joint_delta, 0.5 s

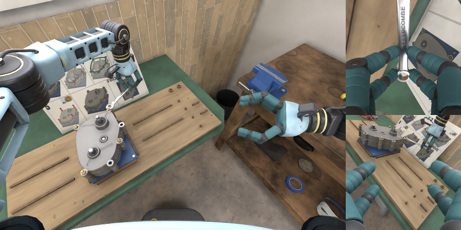R joints 42 103 -66 130 -4 42 140, 366 -191 253, 26 93 -27, 93 -16 34, 70, tips 18 -43 129, 19 43 130, -19 43 129, -19 -43 130. L joints 89 19 -103 48 -82 79 86, 618 179 122, 0 0 -100, 53 85 0, 6, tips 18 11 130, 19 -11 130, -19 -14 131, -19 14 131. Torso joints 786. Base. Head 0 55. Camera 126 -1 605, 57 0 -82, 0 -100 0

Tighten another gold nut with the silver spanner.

R500500500500500500500500t500500501m500499500 L505524497541496497528494t500474485i500534477m500538474r500460471 B500500500 E500500
